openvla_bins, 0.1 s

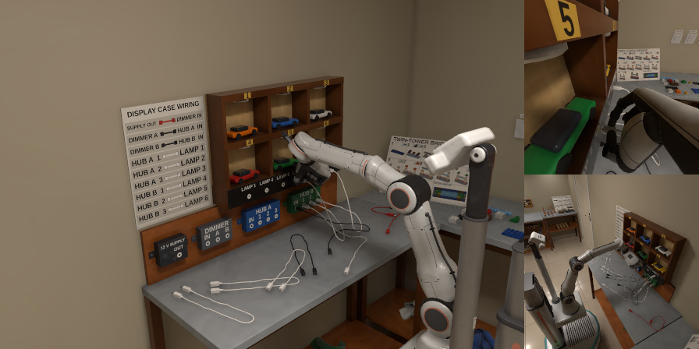R 162 33 1851, -30 66 68, 81 -19 55, 0, tips 25 55 153, 31 82 158, 9 64 88, -15 62 79, -31 59 72. Base. Camera 835, -4 -95 -31

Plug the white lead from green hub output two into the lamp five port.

128 128 128 128 128 128 0 128 128 128 128 128 128 128 128 128 128 128 128 128 128 128 128 128 128
